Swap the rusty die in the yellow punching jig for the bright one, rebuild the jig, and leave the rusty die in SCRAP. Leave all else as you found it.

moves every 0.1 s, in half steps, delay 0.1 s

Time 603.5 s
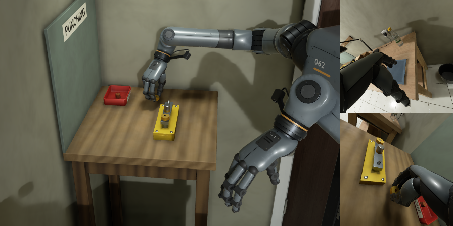C530 R486692617500600500441500419020t517529623i525565625m506565625r487541558e583639617 L539644419501600500589500545096t517513622i529394623m506393625r482393621e627634378

R541440441499464498500t503524492i499488496m500487495r500501499e519478510
R550470431500464500500t503527490i499487496m500486494r500501499
R548490432500468500500t504530488i499486495m500484493
R538504446499480498500i499485495
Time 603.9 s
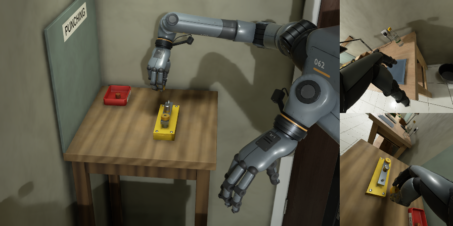C530 R494679605499600501467500406019t516529623i525565624m506565624r486543556e587636619 L540644419501600500589500545096t517513622i529394623m506393625r482393621e626634378

R525510463
R513512483t504529489
R504510494t504528489i499486495
R500508500t503526490i499487496m500486494
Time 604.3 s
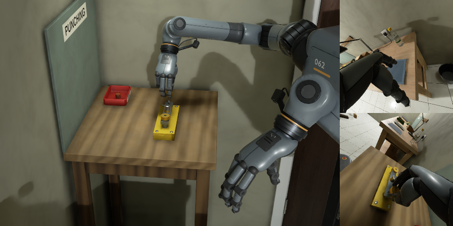C530 R499681598500600501472501404019t516529623i525565624m506565624r486543556e590637619 L539644419501600500589500545096t517513622i529394623m506393625r482393621e627634378

R500508500t503525491i499488496
R500506500t503524492m500487495
hold
R500500500t503523492i499489497
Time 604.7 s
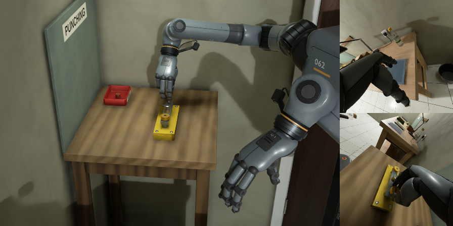C530 R499682598500600500472500404019t516529623i525565624m506565624r486543556e590637619 L539644419501600500589500545096t517513622i529394623m506393625r482393621e627634378

Rm500488495
Rt503522493
hold
hold
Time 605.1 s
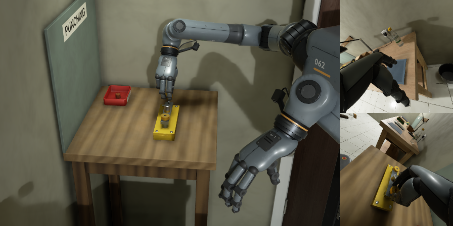C530 R499682598500600500472500404020t517529623i525565624m506565625r486543556e590637618 L539644419501600500589500545096t517513622i529394623m506393625r482393621e627634378

R501500496
R499500492
R500500494
hold
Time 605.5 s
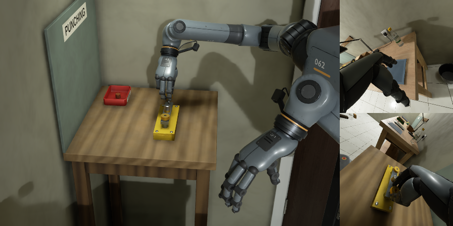C530 R499682597500600500472500404020t517529623i525565624m506565625r486543556e589637618 L539644419501600500589500545096t517513622i529394623m506393625r482393621e627634378

R500506500
R500510500
R500510500
R500510500
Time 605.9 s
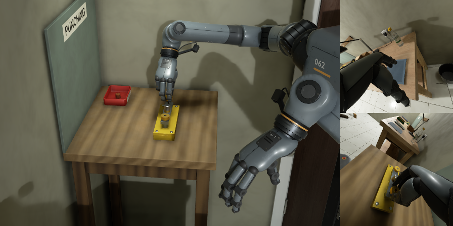C530 R498684597500600500472500404020t517529623i525565624m506565625r486543556e589638618 L539644419501600500589500545096t517513622i529394623m506393625r482393621e627634378

R502512499
R502512499
hold
Re501494502
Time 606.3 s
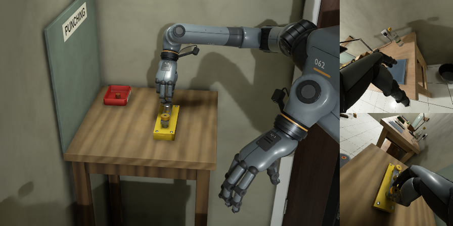C530 R499686597500600500472500404020t517529623i525565624m506565624r486543556e590639618 L539644419501600500589500545096t517513622i529394623m506393625r482393621e627634378

hold
hold
R500500500500510500500
R500500500500526500500
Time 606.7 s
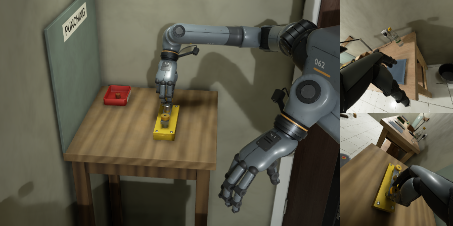C530 R499686597500600500469500405020t517528623i525565624m506565624r486543556e590638618 L539644419501600500589500545096t517513622i529394623m506393625r482393621e627634378

R502502499500556500500
R503502501500580500500
R503502503498588501500
R503502503499588503500e565516485
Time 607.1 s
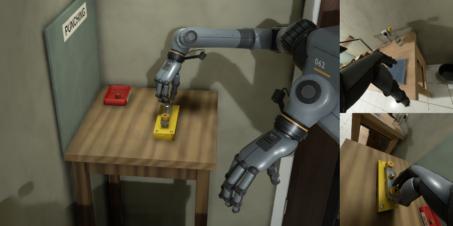C530 R499686597501600500432501427020t516529623i525565624m506565624r486543556e599639618 L540644419501600500589500545096t517513622i529394623m506393625r482393621e627634378

R503502501500582500500e551534477
R503502501500578500500
R503504501500580500500
R503504501500578500500
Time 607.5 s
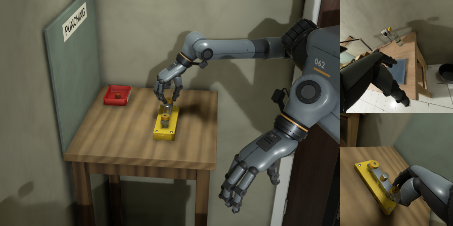C530 R499687597500600500402500480019t516529623i525565624m506565624r486543556e610644614 L539644419501600500589500545096t517513622i529394623m506393625r482393621e627634378

R501502502500550500500
hold
hold
hold
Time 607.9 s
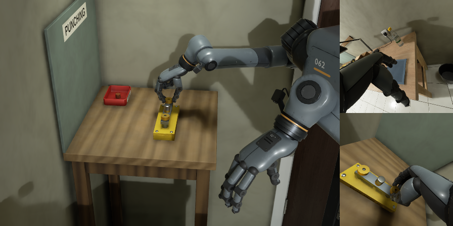C530 R499687597500600500401500510021t517528623i525566625m506566625r486543556e611650611 L539644419501600500589500545096t517513622i529394623m506393625r482393621e627634379

Rt501511497i500494498m500494498
Rt499500500i500499500m500499500
Rt500499500i500501500m500501500
R503504503t500499500i500501500m500501500
Rt500498500i500502500m500502500
Rt500497500i500502500m500502500
Rt500491500i501507500m500508500r500499504
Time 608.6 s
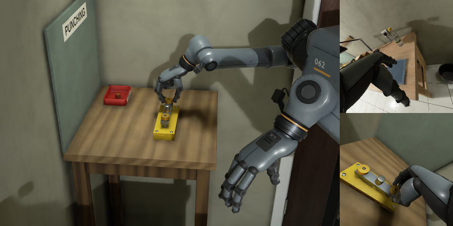C530 R499687598500600500401500510026t517527623i526569625m506568625r486543556e611650611 L539644419501600500589500545096t517513622i529394623m506393625r482393621e627634378

Ri501509499m500508499r500499505
Rt500494500r500499505
Ri500501500m500502500r500499505
Rr500499505
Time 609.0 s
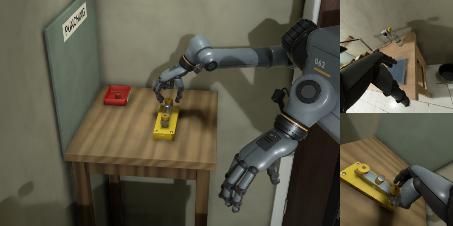C530 R499687598500600500401500510042t517519623i526578624m506576624r487541562e612650611 L539644419501600500589500545096t517513622i529394623m506393625r482393621e627634378

Rr500499504
hold
R498498501
hold
R498500501
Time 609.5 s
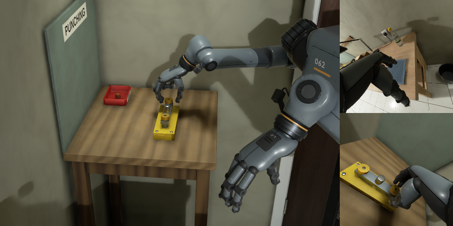C530 R499687598500600500401500510042t516518623i526576625m506576625r487540566e611650611 L539644419500600500589500545096t517513622i529394623m506393625r482393621e627634378

R492500501
R486500503
R480500497
R476502481
